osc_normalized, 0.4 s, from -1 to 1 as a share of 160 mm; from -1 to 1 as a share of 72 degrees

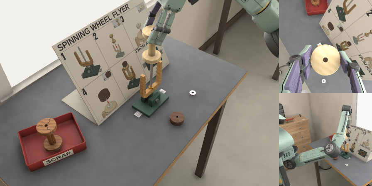R 769 -80 304, 26 33 -91, 80 -60 0, 56. Base. Camera 409 510 763, 40 -58 -72, -83 -56 -1

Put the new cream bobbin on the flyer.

[0.001, 0.001, -0.054, 0.000, 0.000, 0.000, 0.22, 0.000, 0.000, 0.000]
